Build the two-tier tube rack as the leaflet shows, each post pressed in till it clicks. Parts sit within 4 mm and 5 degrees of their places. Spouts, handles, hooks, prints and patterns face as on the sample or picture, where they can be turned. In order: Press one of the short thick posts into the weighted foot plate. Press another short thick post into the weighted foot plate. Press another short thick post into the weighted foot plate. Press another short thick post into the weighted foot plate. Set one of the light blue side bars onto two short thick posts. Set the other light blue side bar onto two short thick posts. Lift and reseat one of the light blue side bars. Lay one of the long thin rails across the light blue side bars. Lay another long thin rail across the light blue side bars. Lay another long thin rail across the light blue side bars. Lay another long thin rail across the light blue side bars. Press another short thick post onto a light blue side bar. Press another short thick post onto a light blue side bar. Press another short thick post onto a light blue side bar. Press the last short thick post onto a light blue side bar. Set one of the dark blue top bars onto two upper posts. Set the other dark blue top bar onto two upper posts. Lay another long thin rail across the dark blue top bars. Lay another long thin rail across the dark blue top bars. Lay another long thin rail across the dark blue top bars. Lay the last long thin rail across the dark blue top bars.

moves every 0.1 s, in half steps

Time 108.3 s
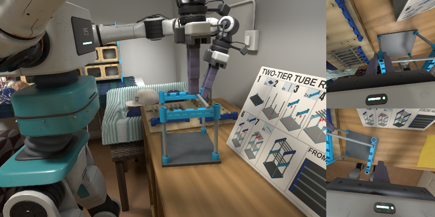C518 R519541398499600499514499401000e484466330 L534561458466594501503502400021e492496495

R548534589501496498500e544516587 L500500500
R546536588
R540536578501498498500
R530536554
R518532530503498499500
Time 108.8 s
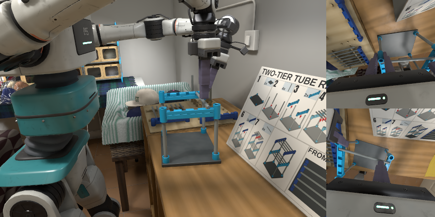C518 R529551417499600499516499401000e494472352 L534561459466594501502502400021e492495495

R508526511
R504518502501500498500
R500514500
R500516500
R500520500
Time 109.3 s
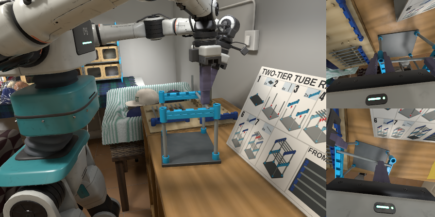C518 R529555418500600500516500401000e495475353 L534561458466594503503504400021e492495494

R500520500
R500514500
R500514500
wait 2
L500500500493502501500
L498500499488502501500
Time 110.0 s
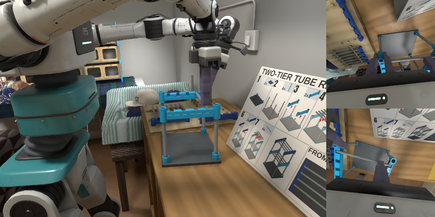C518 R529556418500600500516500401000e495475353 L534561459466594502503503400021e492495494

L498498499487502500500
L498498499488502501500
hold
L498498499491502500500
hold
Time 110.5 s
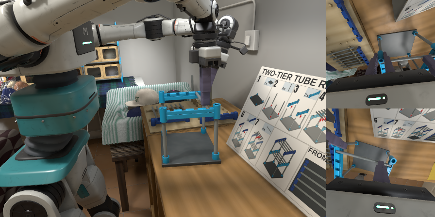C518 R529556418500600500516500401000e495475353 L534561459466594499503500400021e492496497

hold
R500514500 L498498499488502501500
L496498498484502500500
L496498498486502501500
hold
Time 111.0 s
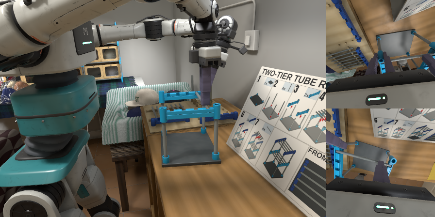C518 R529556418500600500516500401000e495475353 L534561459466594496502496400021e491496498

L496498498495502502500
L498498499499502502517
hold
hold
hold
hold
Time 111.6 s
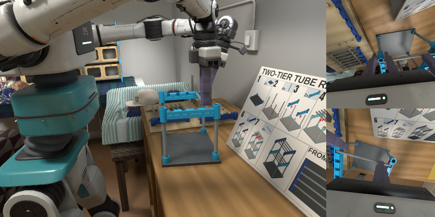C518 R529556418500600500516500401000e495476353 L533561458466594497502497400032e491496498

hold
hold
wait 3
L503504499
hold
hold
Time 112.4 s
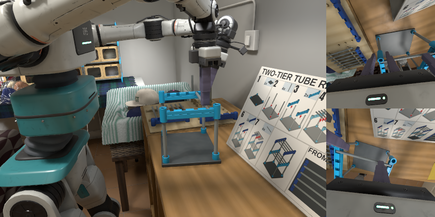C518 R529556418500600500516500401000e495476353 L533561458465594496502496400038e491496498

hold
R498494499 L502480501
R497474494 L500456500
R485450472e484466471 L499428502503498499500
R474438447500502500500 L492418507503494499494
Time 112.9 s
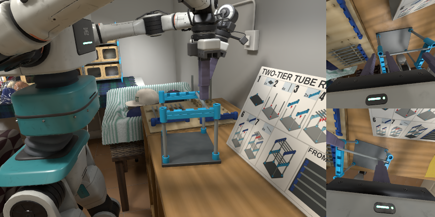C518 R528550416500600500516500401000e493472350 L534553459466594496502497400038e491492498

R463446428 L473448529509476496500
R458458421500504500500 L455496555515458492500
R456464420 L445528568517448493500
R456466416499502502500 L441544568515446492495
R456470413499504502500e449490421 L443552565515446492500e445506595
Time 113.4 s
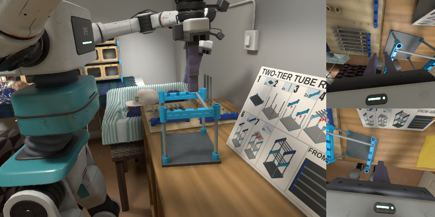C518 R517538395501600501514500401000e483466327 L522551472474596497538508408027e481489521

R454470412e443492424 L443554565515446492500
R454470412499504502500 L444552567514446491500
R456470413 L445552566511446492494
R457468414497504501500 L445552566511446492500
R456468413 L445552566511446492500
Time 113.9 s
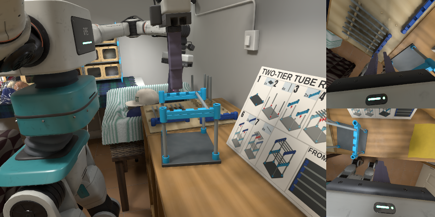C518 R504529369501600501510500400000e466468306 L505567492485599498582512445021e463492543

R454470412499504502500e433524444 L445550566509446491500
R456470413e433526451 L445550566507446490494
R456468413498504504500 L446552567506446489500
R456470413 L446552567506446489500
R456474416497502501500 L448552563505448491500
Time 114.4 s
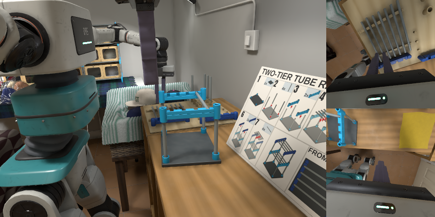C518 R493522348500600501507501400000e447477292 L492580508494600499599506488015e439498556

R460480422497504501500 L453550554505454491500
R470490441 L465544540503466495500
R482502461 L480534525502480496500
R492504480 L493520512501490498500
hold
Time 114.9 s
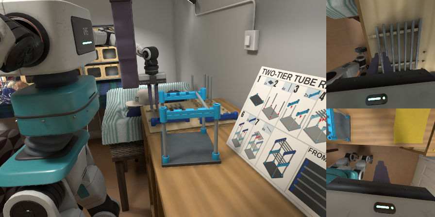C518 R486520334500600500506500400000e438487287 L484590518500600500599500516015e425501559

L500500500
hold
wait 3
L500498500
hold
hold
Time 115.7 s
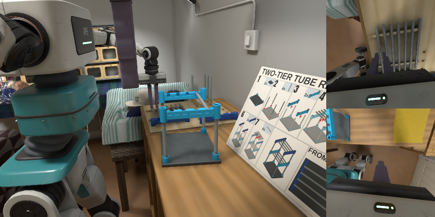C518 R486520334500600500506500400000e438486287 L484590518500600500599500516015e425501559

hold
L498518499
L498536499
L498540499
L500534500499502497500
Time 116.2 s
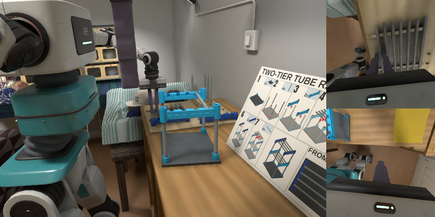C518 R486520334500600500506500400000e438486287 L483596518499600500599500516015e427502559

L500522500
L500508500500500500500
hold
L500500500500500500485
hold
hold
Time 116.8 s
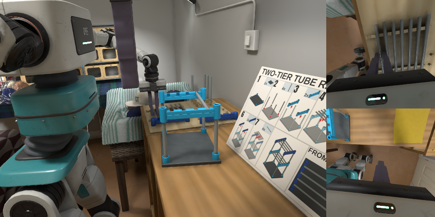C518 R486520334500600500506500400000e438486287 L483598518500600500599500516015e427503559

hold
hold
hold
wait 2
L500476500
L500448500
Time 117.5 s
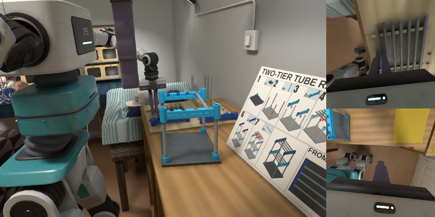C518 R486520334500600500506500400000e438486287 L483595518500600500599500516008e426502559

L502422496
L506406492
L512396486
L516394479
Re502500501 L525400466e542472493
